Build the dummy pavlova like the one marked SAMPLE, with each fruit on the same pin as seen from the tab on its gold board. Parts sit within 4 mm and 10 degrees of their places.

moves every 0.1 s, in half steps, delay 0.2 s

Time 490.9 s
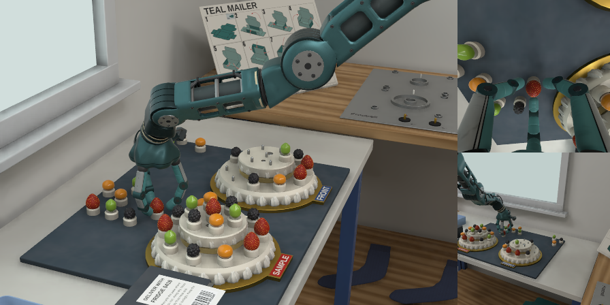C524 R466660552500600500550500413037t500473653i523513652m477513653e535577529

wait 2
Rt500502500i499499500m502499500
Rt500505500i496498500m505497500
Rt500505500
Rt500505500i496498500m505497500
Rt500505500i496498500m505497500
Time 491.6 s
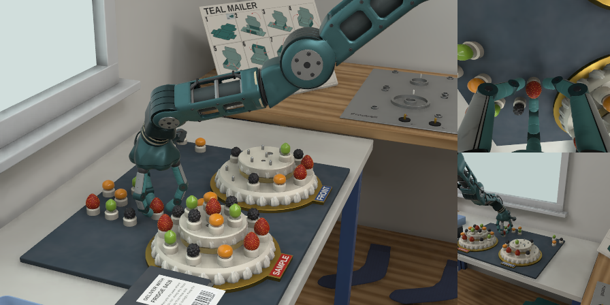C524 R466660552500600500550500413034t500475653i522513652m478512653e535576529

Rt500505500i496498500m505497500
Rt500500499i499499500m501499499
Rt500504498i495497498m506497497
Rt500508496i491495495m510494494
Rt500511496i487493494m514492493
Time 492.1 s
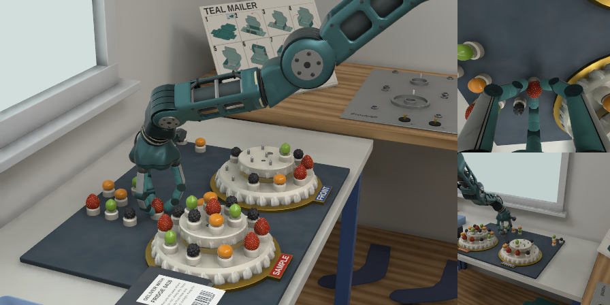C524 R466660552500600500550500413025t500479653i518511653m483510653e535576529

R501500502i488493494
R507494508500506500500
R516486516500514500500m512493494
R534472536500528500500
R551456554500544500500
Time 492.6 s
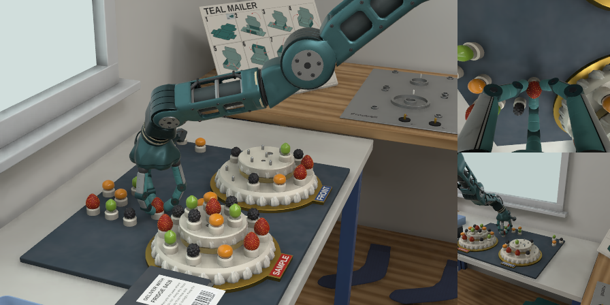C524 R466659552500600500549500413022t500481652i517510652m484509652e535577529

R572446574500562500500
R583444586499572498500
R590456594499580498500
R588470595501582497500
R582488587501576497500
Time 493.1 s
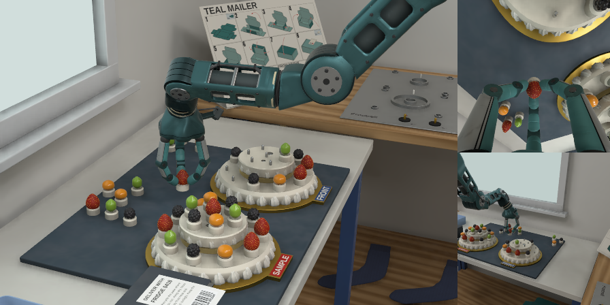C524 R480649567499600500508500400022t500481652i517510652m484509652e546585533

R570500575501566497500
R551508554501548497500
R533512534501532497500
R516510516500516500500
hold
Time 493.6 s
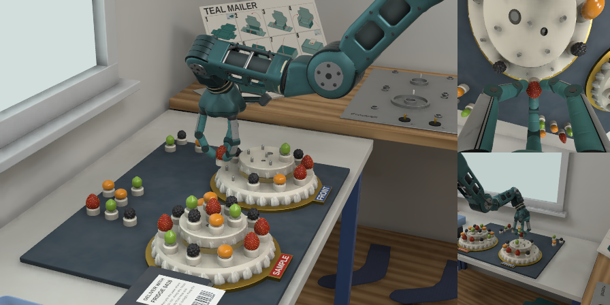C524 R499646587500600500449500414022t500481652i517510652m484509652e550585543

R500502500502500499500
hold
hold
hold
R498500501
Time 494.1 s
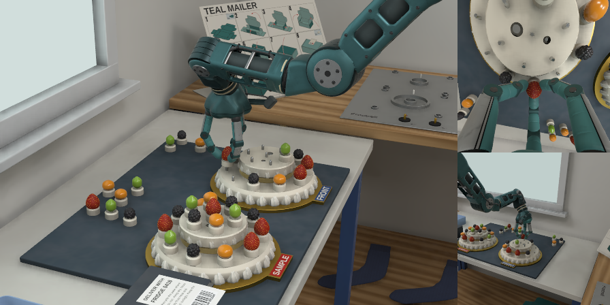C524 R501647589500600500443501418022t500481652i517510652m484509652e550585544

R498500504
R498504504
R498510501
R500512500
R502512499
R500512500
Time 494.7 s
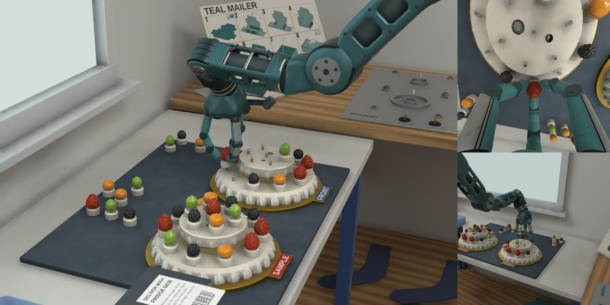C524 R501648590500600500443501418022t500481652i517510652m484509652e549584545

R500512500
R500508500
hold
R502500499498500501500
hold
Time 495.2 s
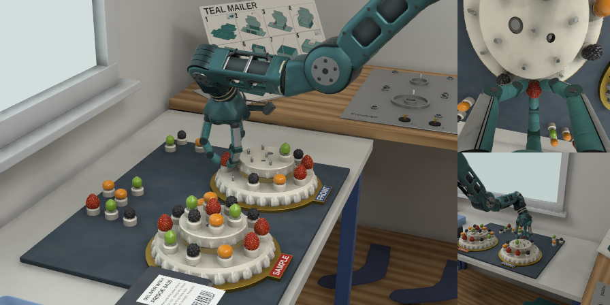C524 R501651590500600500444501417022t500481652i517510652m484509652e549584545

hold
Rt500508496i490494495m510494495
Rt500503498i496497498m504498498
Rt500499500i501500500m499500500
Rt500499500
Rt500498500i502501500m499501500
Rt500498500i502501500m498501500
Rt500496500i504502500m496502500
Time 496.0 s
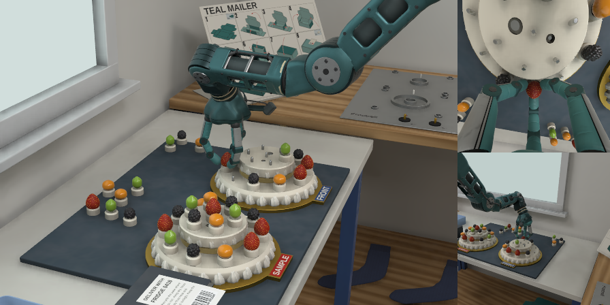C524 R501651590500600500444500417026t500478652i519511652m482510653e549584545

hold
Ri502501500m497502500
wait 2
R500494500
R498484501
R489466497502492499500
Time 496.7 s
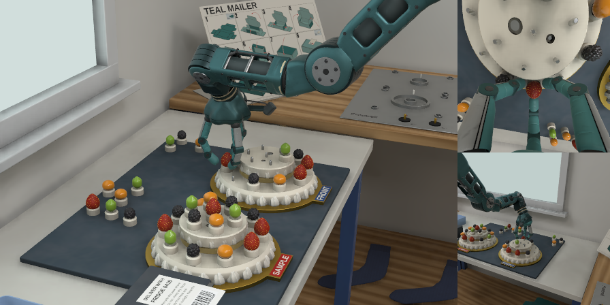C524 R501651590500600500444500417034t500475652i522513652m478513653e549584545

R474448494502480499500
R447434488502460499500
R422424484503440498500
R399418477506422499500
R387418475506412499500
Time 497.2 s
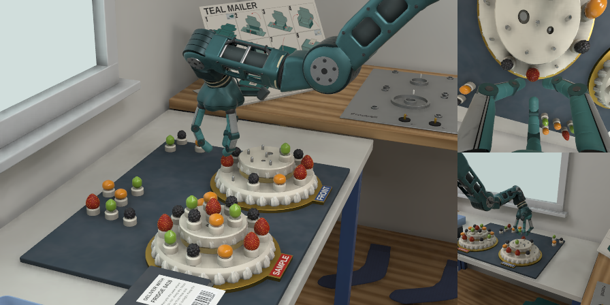C524 R494639588500600501461501408034t500475652i522513652m478513653e545582543

R380418474507408501500
R380418474506408503500
R380418474506410503500
R380420474506412503500
R388424476506418506500
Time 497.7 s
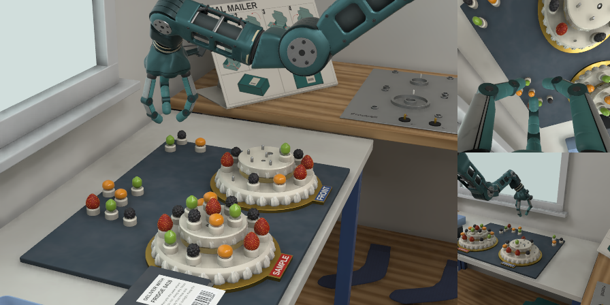C524 R467620582499600506530506405034t500475652i522513652m478513653e535573541

R401432480504426507500
R428450486501446506500
R451468491500466504500
R477486497499482503500
hold
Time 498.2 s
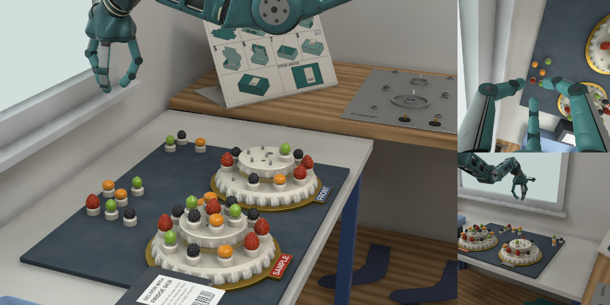C524 R440602577491599507582512444034t500475652i522513652m478513653e523555543

hold
hold
R500502500
R500510500e500506500
R500520500e500518500
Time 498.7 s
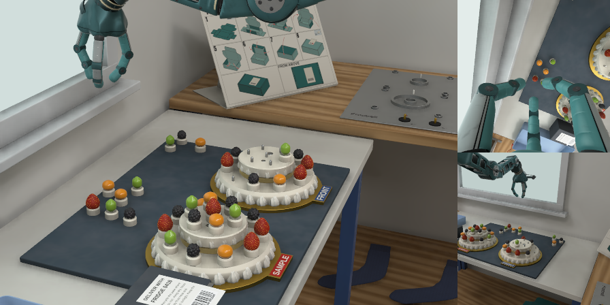C524 R437600576489599507586513451034t500475652i522513652m478513653e521552544

R502530499e500532500
R500540500e500538500
R500550500e500540500
R500548500e500540500
R500542500e500540500
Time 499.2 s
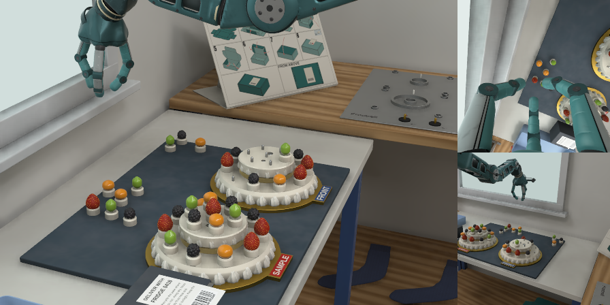C524 R437607576489599506586513451034t500475652i522513652m478513653e521560544

R500540500e498540501
R500538500e498540501
R500540500e500540500
R500540500e500540500
R502540499e500540500
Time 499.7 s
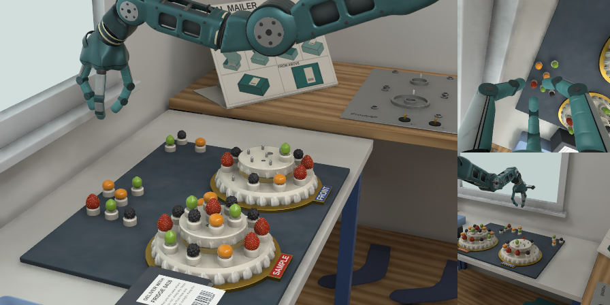C524 R437618576489599506586513451034t500475652i522513652m478513653e521568544

R500534500e498538501
R500538500e498538501
R500540500e498538501
R501540502e500538500
R500536500e498538501
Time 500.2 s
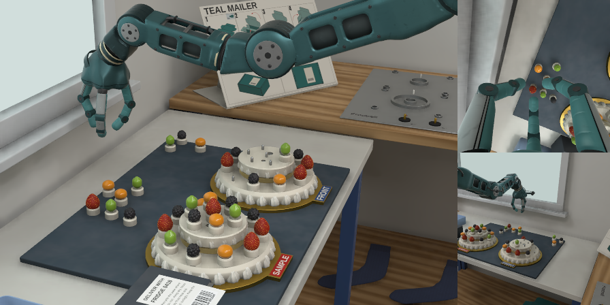C524 R437629576489599506586513451034t500475652i522513652m478513653e521580544

R500538500e498540501
R500538500e498540501
R500538500e498540501
R500538500e500540500
R502540499e500540500
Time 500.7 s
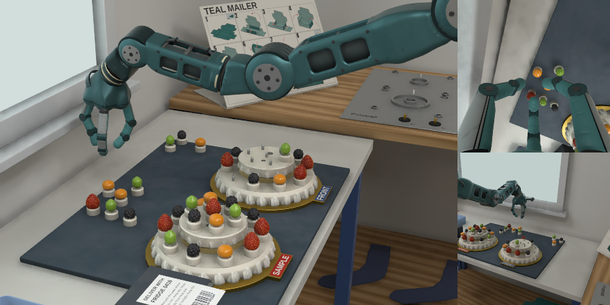C524 R437638576489599506586513451034t500475652i522513652m478513653e521588544

R502538499e500536500
R500532500e498532501
R500528500e498532501
R500522500e498532501
Re498520501
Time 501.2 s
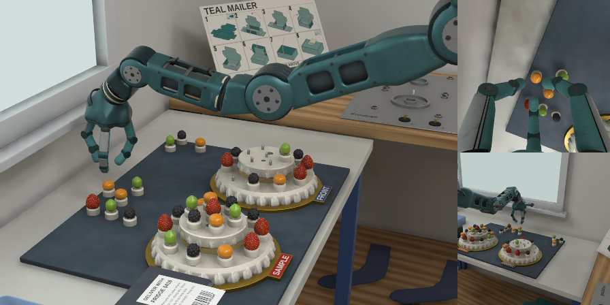C524 R437648576489599506586513451034t500475652i522513652m478513653e522599544

hold
hold
hold
hold
R501522502t500499500m499500500
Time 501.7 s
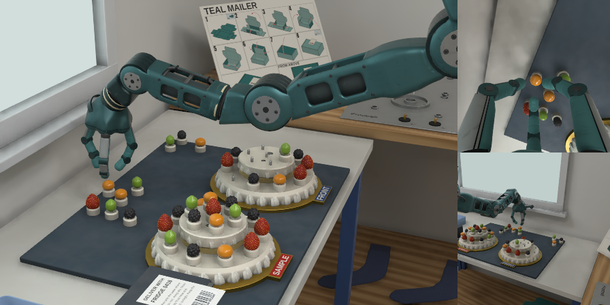C524 R437650576489599506586513451034t500475652i522513652m478513653e521602544

R501540502
R501552502
R500546500
R500530500
hold
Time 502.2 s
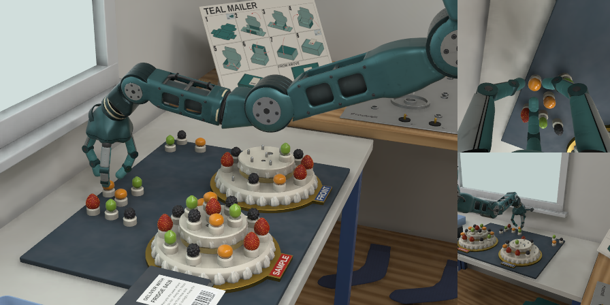C524 R437658576489599506586512451035t500474652i522513652m477513653e522602544

hold
hold
hold
Rt500503500i498499500m503498500
Rt500505500i496498500m505497500
Rt500505500
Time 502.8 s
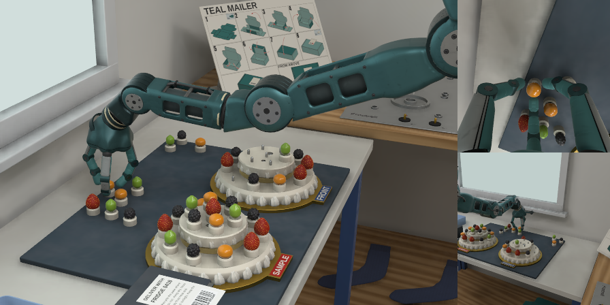C524 R437660576489599506586513451035t500474652i522513652m477513653e522602544

Rt500505500i496498500m505497500
Rt500505500i496498500m505497500
Rt500505500i496498500m505497500
Rt500502499i498499499m503498498
Rt500505497i493496496m508495495
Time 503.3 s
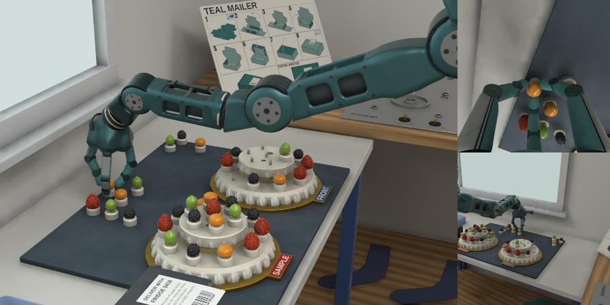C524 R437660576489599506586513451023t500481653i518510653m483510654e522602544

Rt500509495i488493493m512493492
Rt500510495i487493493m513493493
Ri488493494
R500490500t500509496
R503476501
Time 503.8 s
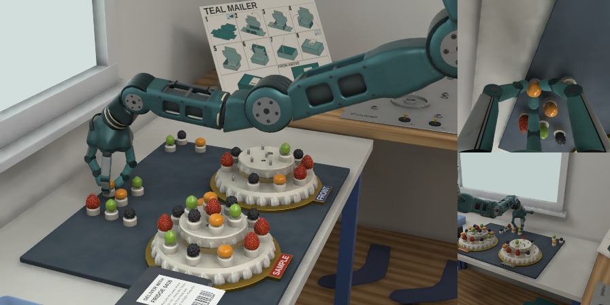C524 R437660576489599506586513451021t500482652i517510652m484509652e522602544

R513454502500502500500
R529434507499506498500
R556420514499510498500
R584416522500514500500
R611430529500520500500
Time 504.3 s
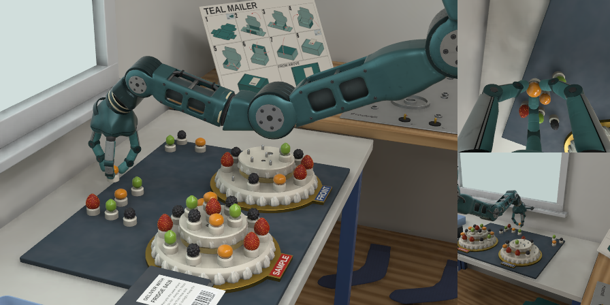C524 R441649577490599507585512448021t500482652i517510652m484509652e523606544

R627448534499524498500
R638472537498528497500
R641490537499530498500
R641500537499532498500
R640502536500534496500
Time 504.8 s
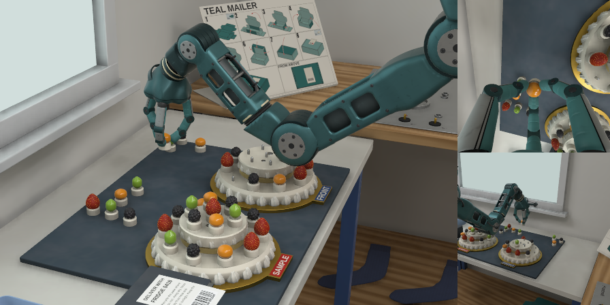C524 R475636586490599509571513431021t500482652i517510652m484509652e538624548

R638500537500536496500
R638500537499536498500
R625504535499534498500
R609506530499532498500
R579512522500524496500
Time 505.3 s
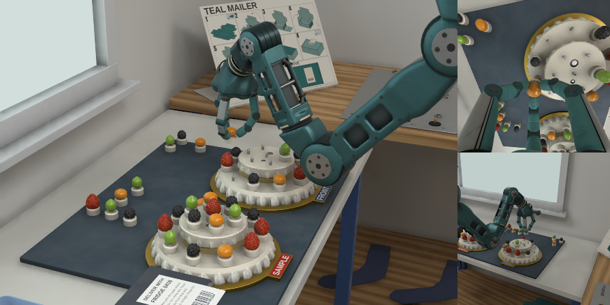C524 R506636594492599511550513414021t500482652i517510652m484509652e550633550

R551516513501516497500
R524512505
R508504502
R499500503499500498500
hold
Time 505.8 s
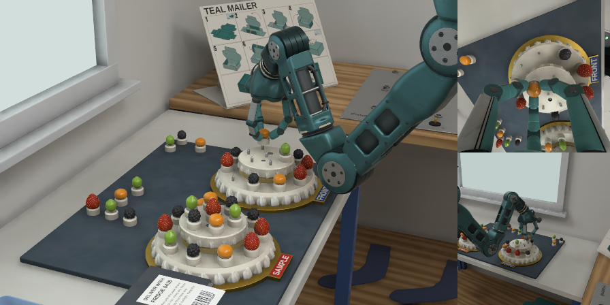C524 R522638598495599512536513408021t500482652i517510652m484509652e559638551

hold
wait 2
R497502499
R498506501
R498510501
R500512500
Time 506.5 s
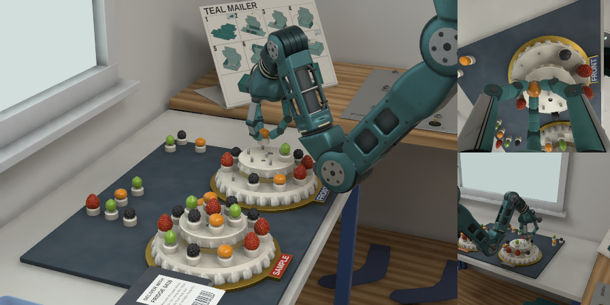C524 R521638598496599511536512408021t500482652i517510652m484509652e559637551

R500512500
R500512500
R500512500
R500508500
R500504500
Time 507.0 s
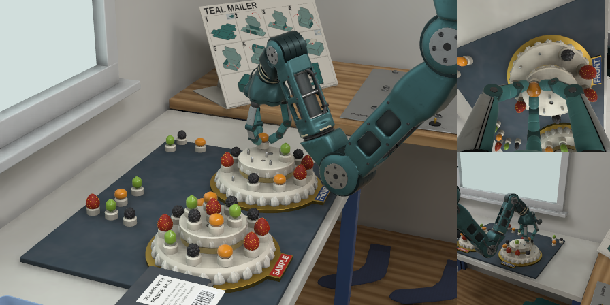C524 R521641598496599511536512408021t500482652i517510652m484509652e561639550

hold
hold
Rt500506498i492495497m508496497
Rt500501499i498499499m502499499
Rt500499500i501500500m499500500
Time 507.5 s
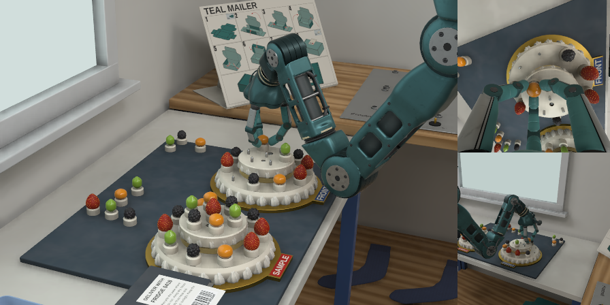C524 R521642598496599511536512408021t500482652i517510652m484509652e561639550

Rt500499500i501501500m499501500
Rt500498500i502501500m499501500
Rt500497500i502501500m498501500
Rt500497500i503501500m498501500
Ri501501500m497502500
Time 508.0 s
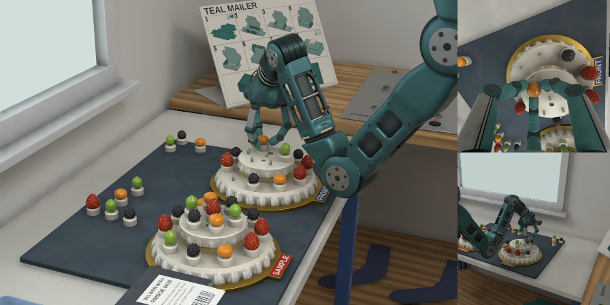C524 R521642598496599511536512408025t500480652i519511652m482510653e561639550

Rt500498500
hold
R500498500i501500500
R500490500
R497480502
R492470509
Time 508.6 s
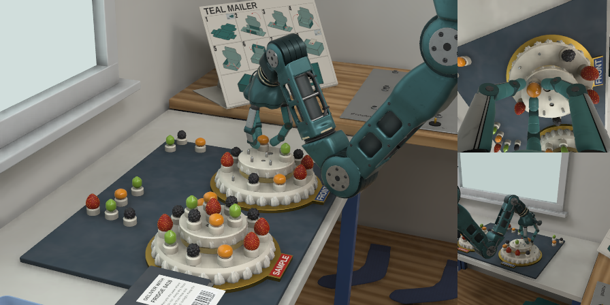C524 R521642598496599511536512408032t500476652i521512652m479512653e561639550

R481466523497500499500
R460472543
R440486564495498498500
R423502583494496497500
R415516594492496498500
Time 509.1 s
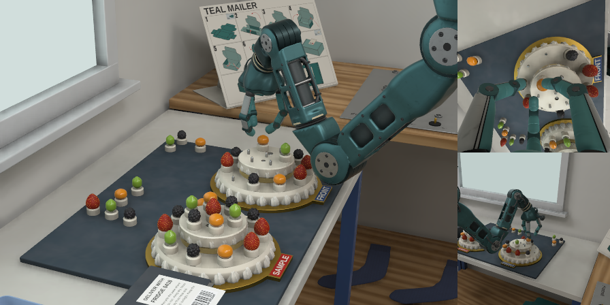C524 R515635604496599510536510407032t500476652i521512652m479512653e553631558

R415532594495496498500
R419542588495498498500
R430546574496498500500
R439544567496498500500
R451542555498498501500
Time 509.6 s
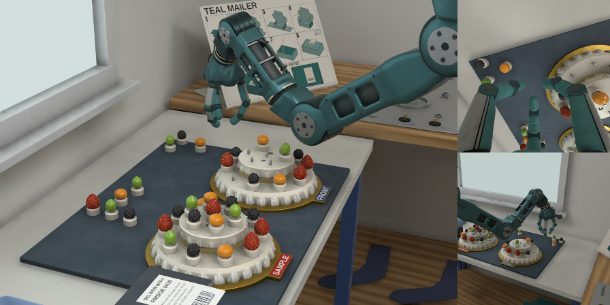C524 R497641625500600503539503408032t500476652i521512652m479512653e545617568

R463532540
R477522524501500502500
R488510511
hold
hold
